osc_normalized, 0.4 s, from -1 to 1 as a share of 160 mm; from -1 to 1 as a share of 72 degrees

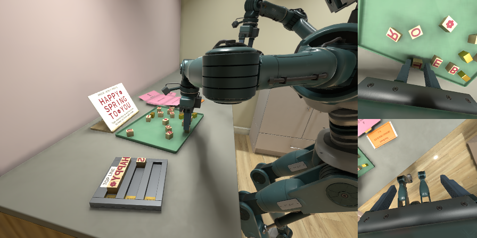R 394 -136 277, 0 0 -100, 0 -100 0, 110. L 401 312 37, 1 0 -100, 47 -88 1, 33. Base. Camera 60 784 338, 57 -70 -43, -77 -64 3

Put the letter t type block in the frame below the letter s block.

[0.000, 0.000, 0.000, 0.000, 0.000, 0.000, -1.00, 0.001, -0.002, -0.050, 0.000, 0.000, 0.000, 0.40, 0.000, 0.000, 0.000]
